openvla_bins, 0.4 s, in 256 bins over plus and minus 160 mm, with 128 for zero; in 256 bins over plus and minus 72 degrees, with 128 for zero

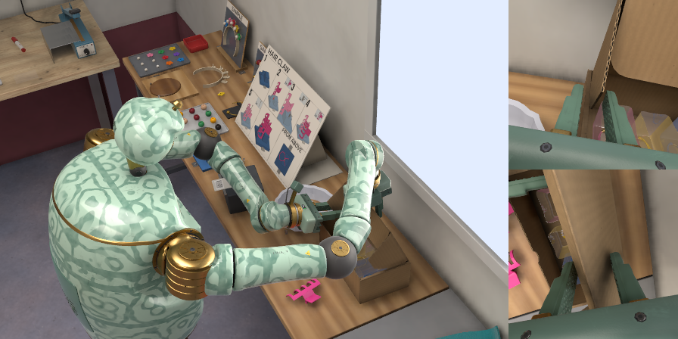R 298 120 1858, 17 73 67, 92 -36 16, 40. L 228 111 1974, 93 -8 36, 34 59 -73, 24. Base. Camera 1479, -8 -77 -64

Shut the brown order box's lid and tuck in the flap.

128 128 128 128 128 128 92 80 131 112 128 128 128 57 128 128 128
